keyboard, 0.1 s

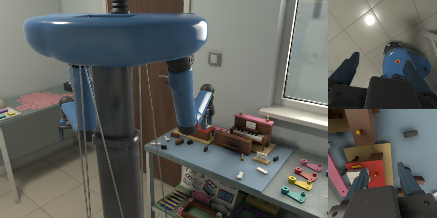R 243 705 1522, 3 100 5, -59 6 -80, 62. L -548 754 1468, 0 100 0, 99 0 13, 94. Base. Camera 1563, 0 37 93, 100 1 0

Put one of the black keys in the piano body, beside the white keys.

R> a2 f7 s22 q1 x22
